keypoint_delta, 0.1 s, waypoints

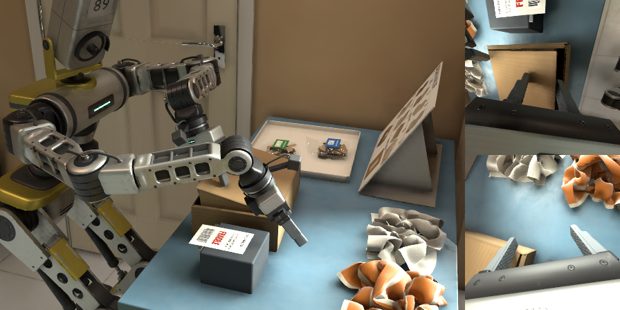R 131 628 1010, 57 82 12, 20 0 -98, 100. L -35 599 1145, 33 92 -21, -79 39 47, 49. Base. Camera 717, 0 42 91, 100 -1 0

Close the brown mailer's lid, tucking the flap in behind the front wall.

R499503500499500503501499495 L502502500495502504504497497
